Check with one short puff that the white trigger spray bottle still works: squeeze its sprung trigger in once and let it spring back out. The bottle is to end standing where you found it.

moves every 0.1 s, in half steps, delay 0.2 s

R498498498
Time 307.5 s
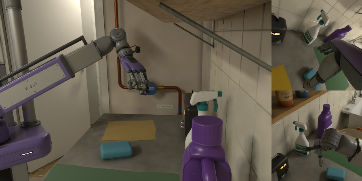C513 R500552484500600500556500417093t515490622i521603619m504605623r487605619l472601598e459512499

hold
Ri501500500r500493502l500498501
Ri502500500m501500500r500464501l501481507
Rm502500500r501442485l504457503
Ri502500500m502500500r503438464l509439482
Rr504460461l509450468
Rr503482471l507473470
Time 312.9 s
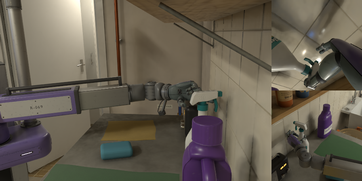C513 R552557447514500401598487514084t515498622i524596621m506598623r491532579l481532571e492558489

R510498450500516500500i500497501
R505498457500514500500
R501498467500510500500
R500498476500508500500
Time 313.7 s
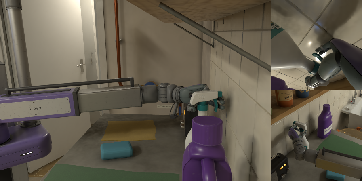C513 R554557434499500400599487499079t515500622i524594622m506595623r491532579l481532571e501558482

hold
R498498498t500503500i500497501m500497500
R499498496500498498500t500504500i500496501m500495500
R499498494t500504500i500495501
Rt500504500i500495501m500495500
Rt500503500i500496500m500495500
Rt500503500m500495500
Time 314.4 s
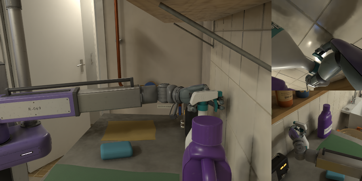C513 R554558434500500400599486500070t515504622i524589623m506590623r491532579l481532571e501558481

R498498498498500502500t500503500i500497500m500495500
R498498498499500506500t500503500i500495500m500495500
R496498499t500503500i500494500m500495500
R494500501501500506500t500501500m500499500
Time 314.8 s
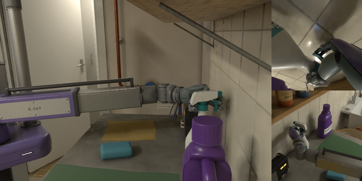C513 R554558434500500400599487500062t515508622i524585623m506584623r491532579l481532571e501558481

R490500500501500506500t500507499m500496499
R488500500501500508500t501525496i499489500m500487497r500499496l501500497
R488500500501500508500t503540489i498479498m500477494l502499496
R490500500501500506500t504543486i498476497m500474493r500499496
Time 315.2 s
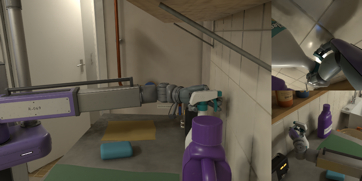C513 R554558434500500400600492500057t515510622i524582623m506584623r491532578l481532571e500557481

Rt504539485i498477495m499470490r500499496l502500496
R496498501t504538485m499470490r500499496l502500496
Rt504538484r500499496
R498498500500500500500t505539484r500499496l501499496
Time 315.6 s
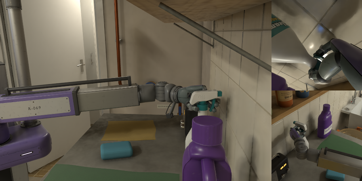C513 R552558434500500400600495500042t515520621i523573623m506580623r491530575l483531566e499556481

Rt505540483i498482496r500499496l500499496
hold
Rt502521494i499491498m500485496r500500499l501500500
R502498500t500499500i500499500m500499500r500501502l500501502
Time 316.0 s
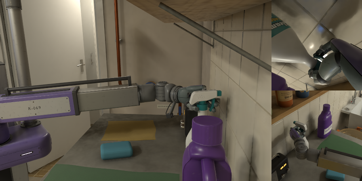C513 R552558434500500400600496500041t515519621i523573623m505580623r492529569l483530560e499556481

R504498499i501500500m500501500
R506498499t500499500i500501500
R504498499m500499500l500500501
R504498499t500502500i499496500m500499500
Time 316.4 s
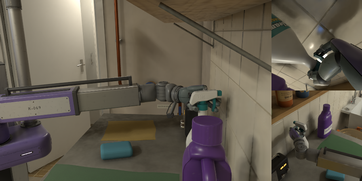C513 R553558434500500400600495500051t515515622i524579623m505583623r492530571l483531562e500556481

R504498499t500498499i499498500m501502499
R504498499t500495499i500504500m501506499r500501503l500500504
R502498502t500492499i500508500m502511499l500500505
R500498502t500488499i500512499m501512500r500501503l500500505
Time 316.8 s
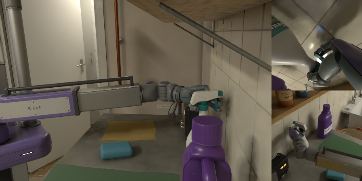C513 R555558434500500400600495500059t515511622i523583623m505586622r492530572l483531563e501556481

R500498510t500489500i500514498m501511501r500501503l500500504
R499498520500496500500t500491501m500510501
R495498541500492498500t500492501i500509498m500508501r500500502l500501502
R489496560499488496500t500492500i500506498m500505500l500501502
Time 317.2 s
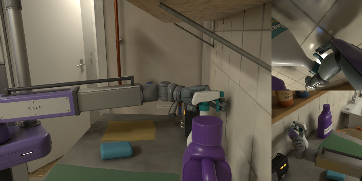C513 R555558435501500400600495501086t515498622i524597621m506600623r492531577l483531568e502556483

R478494578501486496500
R462492593501482494500t500497500l500501502
R441488597501478494500
R423484589501478494500
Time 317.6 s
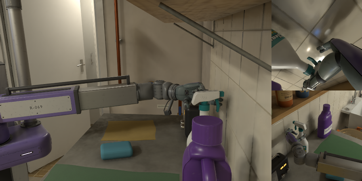C513 R552558449510500400599493510093t515490622i524603619m506605623r492531578l482532570e494557492

R412480571501478494500
R409480551501480494500
R415482536501484496500
R429484524499488496500
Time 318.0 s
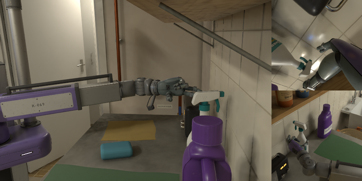C513 R538555464524500403596489524093t515490622i524603619m506605623r492531578l482532570e474555499

R453488512500492498500
R476492504
hold
hold
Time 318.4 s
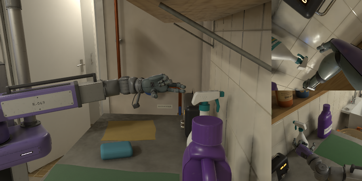C513 R528552467530500405594487530093t515490622i524603619m506605623r492531578l482532570e462554499

hold
hold
hold
hold
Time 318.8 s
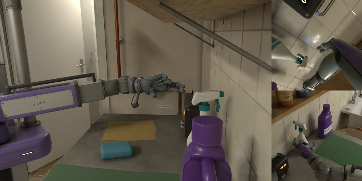C513 R528552468530500405595487530093t515490622i524603619m506605623r492531578l482532570e462554500

hold
hold
hold
hold
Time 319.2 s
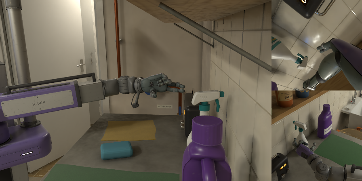C513 R528552468530500405595487530093t515490622i524603619m506605623r492531578l482532570e462554500

done
